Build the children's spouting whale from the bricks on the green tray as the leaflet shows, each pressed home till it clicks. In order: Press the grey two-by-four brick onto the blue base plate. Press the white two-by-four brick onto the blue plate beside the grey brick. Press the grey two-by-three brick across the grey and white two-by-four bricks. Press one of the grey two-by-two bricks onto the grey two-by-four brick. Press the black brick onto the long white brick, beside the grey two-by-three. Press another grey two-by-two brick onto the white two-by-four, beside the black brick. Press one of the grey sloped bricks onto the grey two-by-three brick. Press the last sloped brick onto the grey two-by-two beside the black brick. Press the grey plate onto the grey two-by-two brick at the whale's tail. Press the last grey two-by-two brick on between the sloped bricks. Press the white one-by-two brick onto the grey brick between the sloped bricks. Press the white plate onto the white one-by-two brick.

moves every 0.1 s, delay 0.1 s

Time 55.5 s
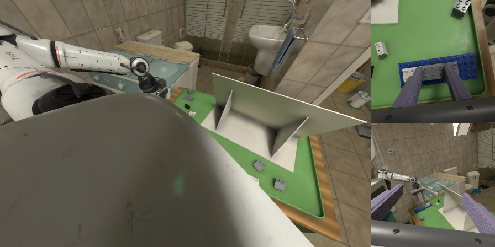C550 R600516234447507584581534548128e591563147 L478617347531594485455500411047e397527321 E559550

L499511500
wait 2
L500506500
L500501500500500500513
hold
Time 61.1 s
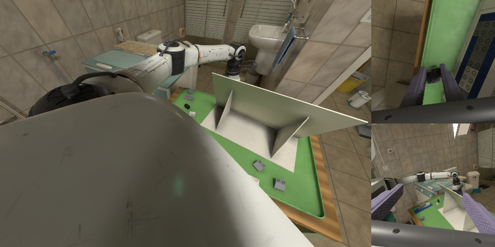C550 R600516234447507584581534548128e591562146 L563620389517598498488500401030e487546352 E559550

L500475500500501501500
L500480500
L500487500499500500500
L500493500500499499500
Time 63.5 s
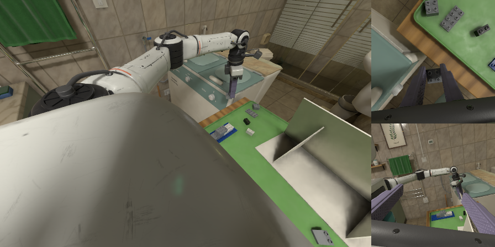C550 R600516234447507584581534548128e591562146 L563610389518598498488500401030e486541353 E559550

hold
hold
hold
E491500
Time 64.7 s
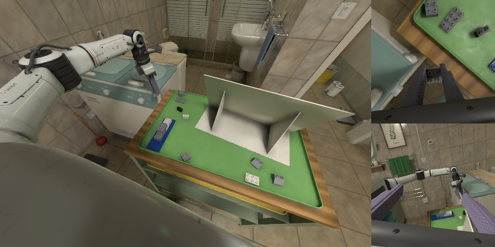C550 R575516297406507533533534588128e622562223 L450610395515598509552500415030e412541319 E521550

hold
hold
hold
hold
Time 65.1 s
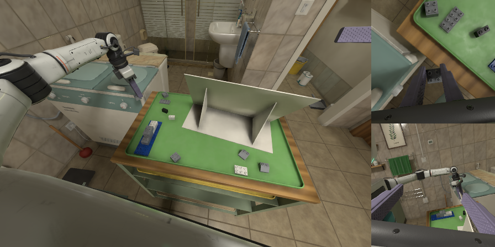C550 R568516304403507524525534591128e622562235 L434610390514598510560500420030e404541311 E515550

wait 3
Le500491501
Le500486501
Re500500499 Le502485501
Le502485500
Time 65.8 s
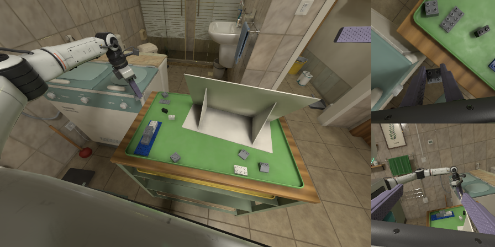C550 R568516304403507524525534591128e622563234 L434610390514598511560500420030e404537311 E515550

L500500500e503485501
Le504487502
Le504488501
Le505487501
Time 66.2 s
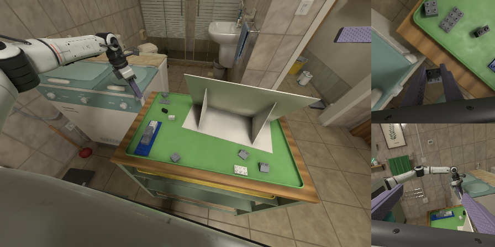C550 R568516304403507524525534591128e622562235 L434610390514598510560500420030e405532311 E515550

Le506487501
Le506488501
Le506490501
hold
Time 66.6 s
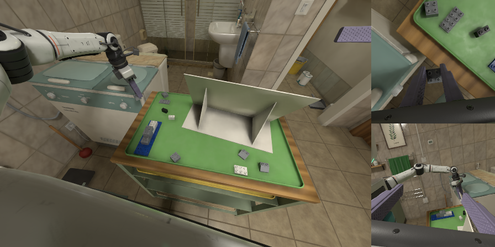C550 R568516304403507524525534591128e622563235 L434610390514598511560500420030e408526312 E515550

hold
hold
L504495490500498500500
L509490479500496500500e477490487
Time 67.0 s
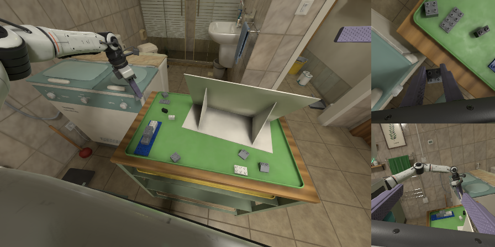C550 R568515304403507524525534591128e622562235 L435609390514598510560500420030e407524311 E515550

L514489466500494499500e466492480
L517491455500491499500e462496476
L519492451500489499500e464501475
L518494450500488499500e472503479
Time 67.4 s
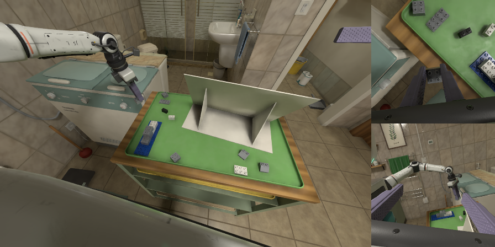C550 R568516304403507524525534591128e622562235 L440606376513598513567501426030e395522304 E515550

L517496449499487499500e477503481
L516498448499485499500e481504483
L514499448499484500500e486502486
L513501448498483500500
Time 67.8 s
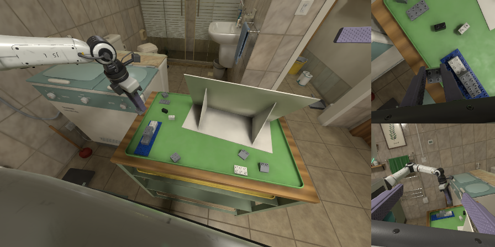C550 R568516304403507524525534591128e622562235 L447603354511598517581501441030e384523295 E515550

L511504448498482500500
L510508450498482500500
L507513458498484500500
L505518469498487500500
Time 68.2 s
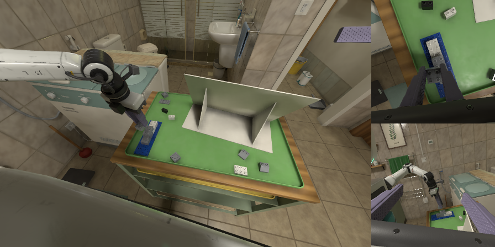C550 R568516304403507524525534591128e622562235 L452605332507598518593500464030e380524291 E515550

L502519482498491500500
L501516492499494500500e503510505
L500509497
L500503500500499500500
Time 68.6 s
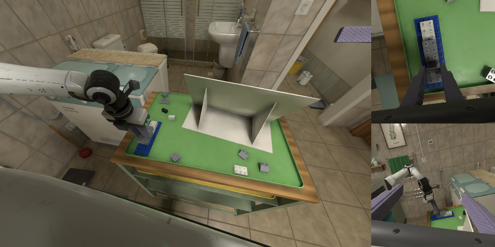C550 R568516304403507524525534591128e622562235 L453612323504598517598500478030e380526292 E515550

L500500500
hold
L500500500
L500502500
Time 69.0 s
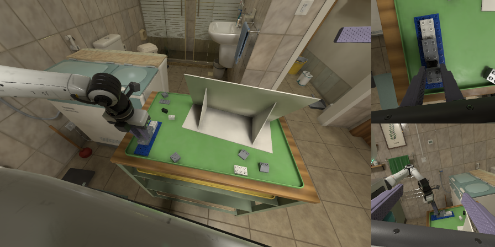C550 R568516304403507524525534591128e622562234 L453613323503598517598500479030e380527293 E515550

L500505500
L500505500
L500504500
hold
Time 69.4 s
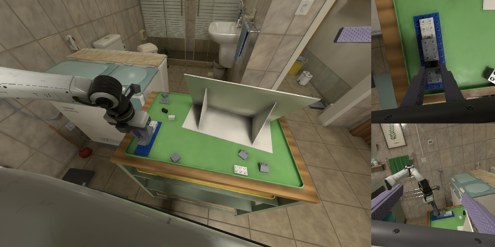C550 R568516304403507524525534591128e622562234 L453615323503598517598500479030e381528293 E515550

L500501500
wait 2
L500503500
L500504500
L500505500
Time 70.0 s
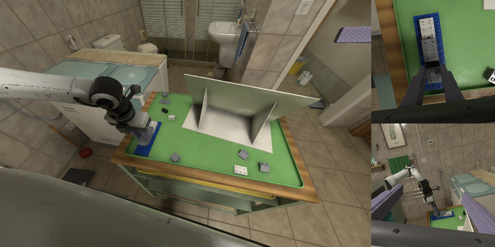C550 R568516304403507524525534591128e622562235 L453615323503598517598500479030e381528293 E515550

L500506500
hold
hold
hold
L500503500
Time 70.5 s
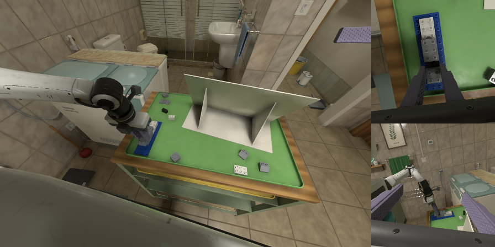C550 R568516304403507524525534591128e622562235 L453616323503598517598500479031e381528294 E515550

L500501500500500500513
L500500500
hold
hold
hold
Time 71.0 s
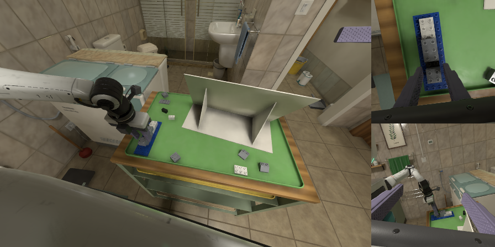C550 R568516304403507524525534591128e622562235 L453616323503598517598500479043e381528293 E515550

hold
L500498500500500500504
L500490501
L502482506501501500500
L507482523503504499500
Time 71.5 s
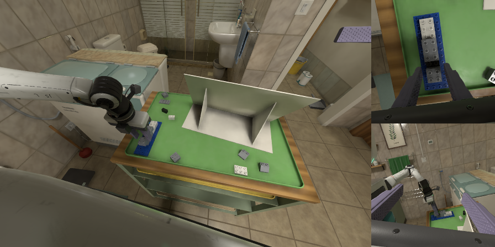C550 R568516304403507524525534591128e622562235 L453613323503598517598500479048e381527293 E515550

L513486540506506499500
L516492549507507498500e516491514
L517498551507508498500
L516502551507509497500
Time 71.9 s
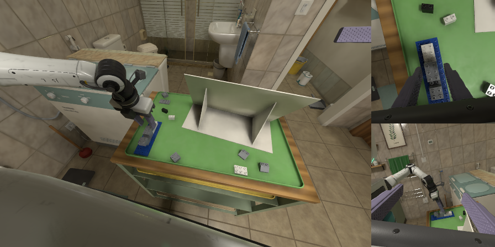C550 R568516304403507524525534591128e622562234 L458608338507597524596500472048e385525296 E515550

L516506550507509497500
L516508550507509497500
L517510549507510497500
L514511542506508497500e517507513
